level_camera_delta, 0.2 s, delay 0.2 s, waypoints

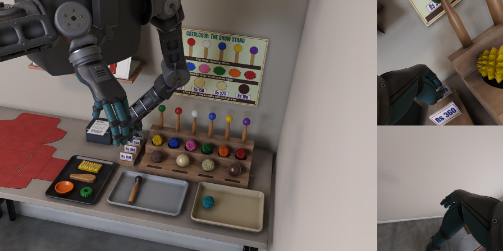R -132 503 791, 0 100 0, 68 0 -73, 96, tips 15 -12 123, 21 106 124, 4 106 125, -13 107 122. L -163 1125 1690, 7 94 32, -20 33 -92, 1, tips 15 -49 120, 20 -64 125, 4 -65 126, -10 -40 66. Base. Camera 1170, 4 53 85, 100 -7 0

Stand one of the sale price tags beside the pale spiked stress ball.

R500499500 L500490500500500500499t500497499i500503500m500500500r500500501 B500500500
